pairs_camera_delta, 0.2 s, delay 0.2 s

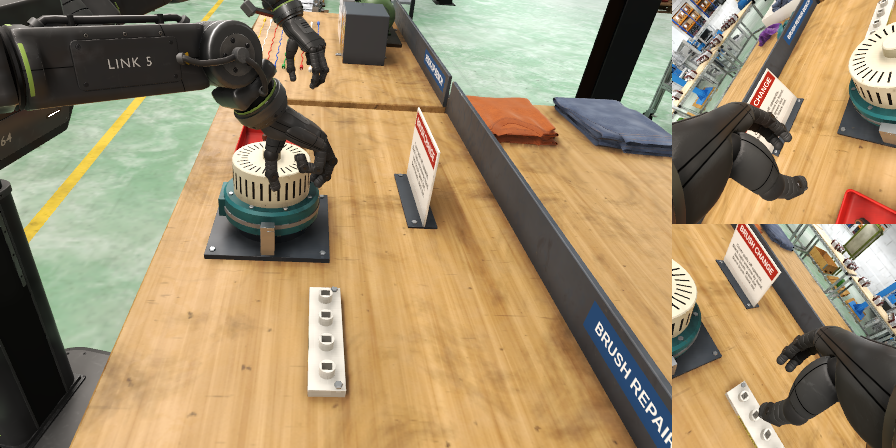R -53 -60 673, -8 82 56, 91 -18 38, 46, tips 13 10 105, 20 68 105, 5 68 106, -8 34 55, -18 33 50. L -66 -298 1021, -7 83 56, -84 -35 41, 40, tips 13 -13 104, 20 -66 105, 5 -66 105, -9 -34 55, -18 -33 49. Base. Camera 1435, 7 -82 -56

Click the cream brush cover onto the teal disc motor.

done
